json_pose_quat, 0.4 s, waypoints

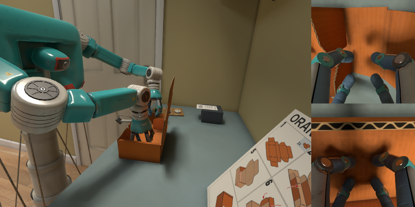R 463 18 17, 6 11 -99, 69 71 12, 34, tips 0 -23 122, 25 0 123, 0 25 123, -27 0 124. L 464 226 68, 7 -36 -93, -69 66 -31, 36, tips 0 24 123, 26 0 123, 0 -26 123, -25 0 124. Base. Camera 605 -529 373, -16 94 -30, 98 18 2
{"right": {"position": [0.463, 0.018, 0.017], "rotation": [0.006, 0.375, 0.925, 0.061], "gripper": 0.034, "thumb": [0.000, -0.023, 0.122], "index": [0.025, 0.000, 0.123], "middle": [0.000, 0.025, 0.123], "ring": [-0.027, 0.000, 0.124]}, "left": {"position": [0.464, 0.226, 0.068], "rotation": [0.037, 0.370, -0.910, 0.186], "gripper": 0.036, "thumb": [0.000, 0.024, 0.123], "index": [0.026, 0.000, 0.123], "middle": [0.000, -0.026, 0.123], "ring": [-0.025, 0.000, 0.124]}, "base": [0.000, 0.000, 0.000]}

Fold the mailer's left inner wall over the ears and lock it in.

{"right": {"position": [0.461, 0.015, 0.006], "rotation": [0.005, 0.377, 0.924, 0.062], "gripper": 0.054, "thumb": [0.000, -0.042, 0.126], "middle": [0.000, 0.026, 0.123], "ring": [-0.028, 0.000, 0.124]}, "left": {"position": [0.462, 0.288, 0.082], "rotation": [0.069, 0.360, -0.891, 0.267], "gripper": 0.016, "thumb": [0.000, 0.013, 0.123], "index": [0.017, 0.000, 0.123], "middle": [0.000, -0.016, 0.123], "ring": [-0.016, 0.000, 0.123]}}
